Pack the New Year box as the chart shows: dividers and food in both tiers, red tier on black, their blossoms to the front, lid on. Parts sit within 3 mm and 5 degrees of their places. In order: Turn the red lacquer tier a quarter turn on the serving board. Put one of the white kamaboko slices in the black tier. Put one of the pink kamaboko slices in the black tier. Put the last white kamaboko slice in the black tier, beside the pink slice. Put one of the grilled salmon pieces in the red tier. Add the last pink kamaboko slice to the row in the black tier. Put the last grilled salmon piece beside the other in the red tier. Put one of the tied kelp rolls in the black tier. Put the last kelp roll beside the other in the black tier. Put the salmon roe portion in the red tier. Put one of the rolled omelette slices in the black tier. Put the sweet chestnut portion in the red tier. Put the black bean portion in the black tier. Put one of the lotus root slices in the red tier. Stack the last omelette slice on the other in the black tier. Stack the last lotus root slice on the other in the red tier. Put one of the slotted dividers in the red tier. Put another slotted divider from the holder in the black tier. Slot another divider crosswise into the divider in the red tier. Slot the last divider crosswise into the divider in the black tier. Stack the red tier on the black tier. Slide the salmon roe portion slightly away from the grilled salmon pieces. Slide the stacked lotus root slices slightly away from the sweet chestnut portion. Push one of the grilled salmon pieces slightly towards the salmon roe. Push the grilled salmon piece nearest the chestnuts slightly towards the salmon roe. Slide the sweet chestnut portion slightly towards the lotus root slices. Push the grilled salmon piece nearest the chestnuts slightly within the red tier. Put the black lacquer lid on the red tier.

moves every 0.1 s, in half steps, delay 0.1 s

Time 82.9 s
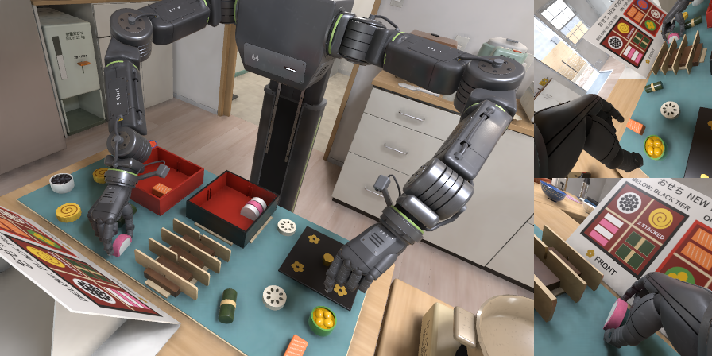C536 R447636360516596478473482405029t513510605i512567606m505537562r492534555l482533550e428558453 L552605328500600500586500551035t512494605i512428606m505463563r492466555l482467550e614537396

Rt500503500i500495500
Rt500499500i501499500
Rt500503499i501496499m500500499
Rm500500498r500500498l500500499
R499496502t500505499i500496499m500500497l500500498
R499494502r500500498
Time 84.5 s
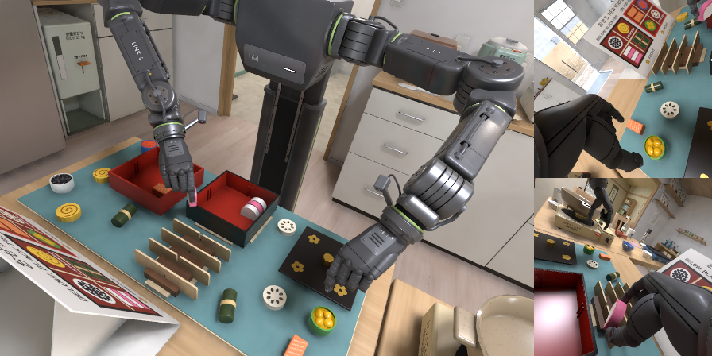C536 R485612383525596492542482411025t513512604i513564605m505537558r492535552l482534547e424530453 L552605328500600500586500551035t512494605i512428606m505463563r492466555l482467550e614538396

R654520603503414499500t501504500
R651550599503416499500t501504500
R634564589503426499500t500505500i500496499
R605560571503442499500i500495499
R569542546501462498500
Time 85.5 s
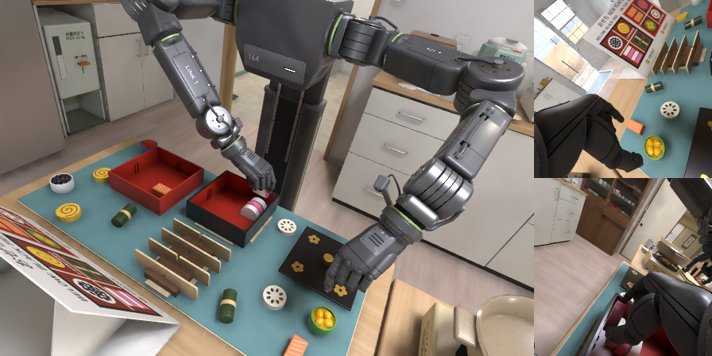C536 R518623405524596510587483453024t513513604i512563605m505537558r492535552l482534547e444533440 L552605328500600500586500551035t512494605i512428606m505463563r492466555l482467550e614538396

R501510498
R502522496
R502536496
R501542498
R499542502
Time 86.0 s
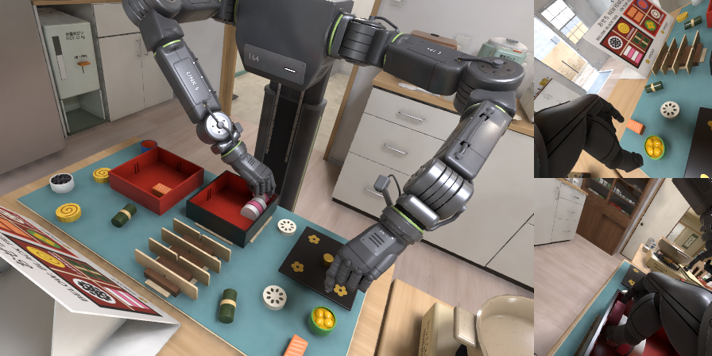C536 R519628404524596511587483453024t513513604i512563605m505537558r492535552l482534547e445537439 L552605328500600500586500552035t512494605i512428606m505463563r492466555l482467550e614538396

R498536504
R499524502498500499500
R499514502
R499506502
hold
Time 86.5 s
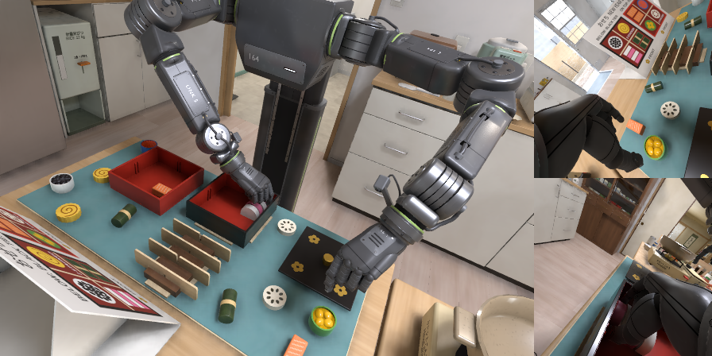C536 R519633404525596510587482454024t513513604i512563605m505537558r492535552l482534547e445542439 L552605328500600500586500551035t512494605i512428606m505463563r492466555l482467550e614538396

hold
Rt500503500i501497500
Rt500501500i500499500
Rt500499500i500501500
Rt500499500i500501500
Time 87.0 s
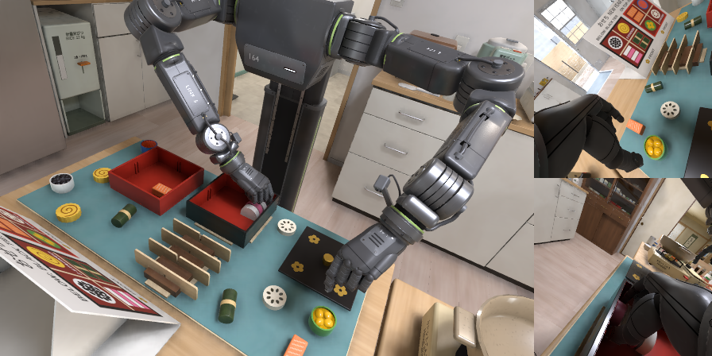C536 R519633404525596510587482453025t513512605i512564605m505537558r492535552l482534547e445542439 L552605328500600500586500551035t512494605i512428606m505463563r492466555l482467550e614538396

Rt500498500i500502500
Rt500497500i500502500
Rt500495500i500506500m500500501r500500501
Rt500497500m500500502r500500502l500500501
Rm500500503r500499502
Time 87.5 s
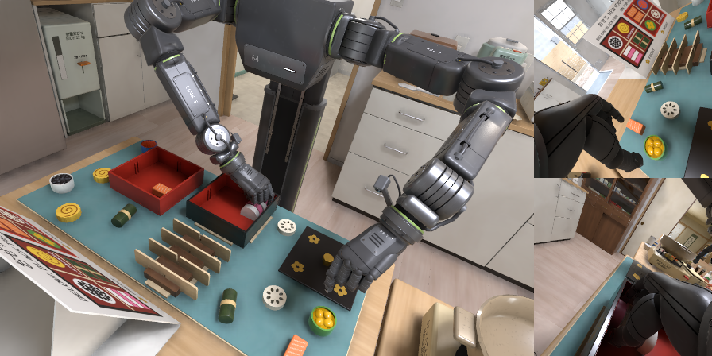C536 R519633404525596510587483453032t513508605i512569605m505537559r492535553l482534547e445542439 L552605328500600500586500551035t512494605i512428606m505463563r492466555l482467550e614538396

Rr500499502l500500501
R499498502499500497500m500500502l500500501
R498496504496500491500i501501500r500500501l500500501
R495494504491500482500
R495492504488500476500l500499502
R495494504486500475500r500500501
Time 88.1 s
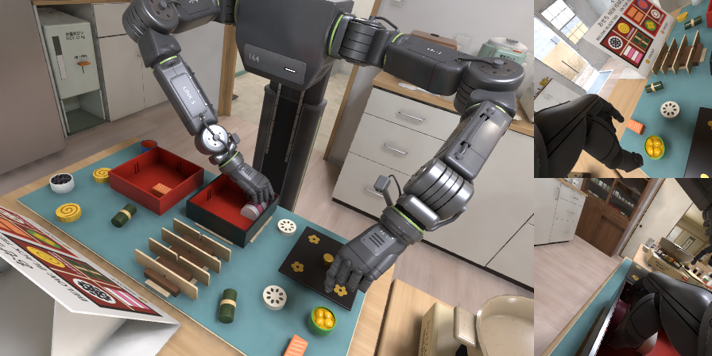C536 R519633404530595508586476454033t513508604i513570605m505537562r492534555l482534549e440547442 L552605328500600500586500551035t512494605i512428606m505463563r492466555l482467550e614538396

R496496503487502478500
R499496502490502484500
hold
R502498501
hold
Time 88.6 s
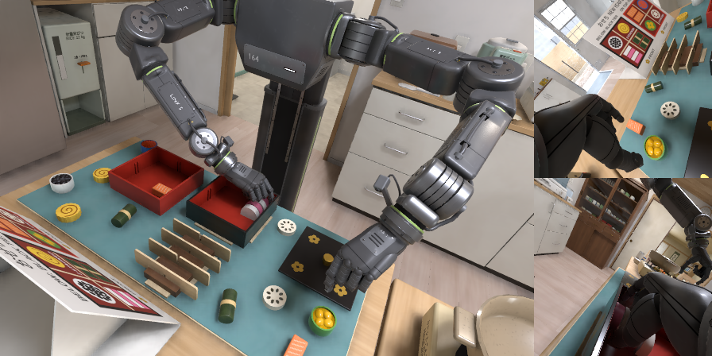C536 R519632404542591501582463456033t513508605i513571605m505537562r492534556l482533550e434555447 L552605328500600500586500551035t512494605i512428606m505463563r492466555l482467550e614538396

hold
hold
R498496504t500499500i500502500 Lt500504500i500496500
R498492504 Lt500505500i500495500
R496482503
R496472503
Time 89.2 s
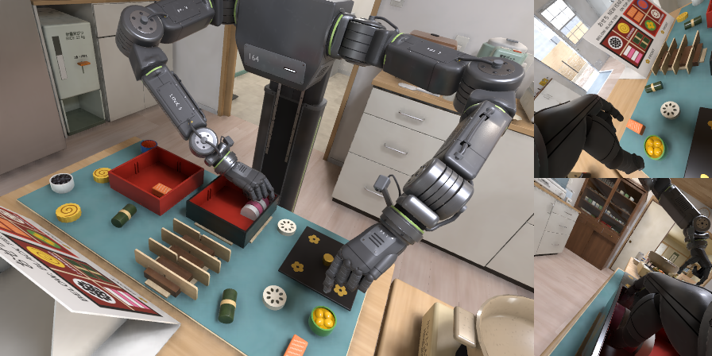C536 R519631404542591501581463455035t513507605i513572605m505537562r492534556l482533550e434554447 L552605328500600500586500551042t512498605i512423606m505463563r492466555l482467550e614538396

R495450504
R488430510500502500500
R463412524500508504500
R434406543500514509500
R396406564502522514500
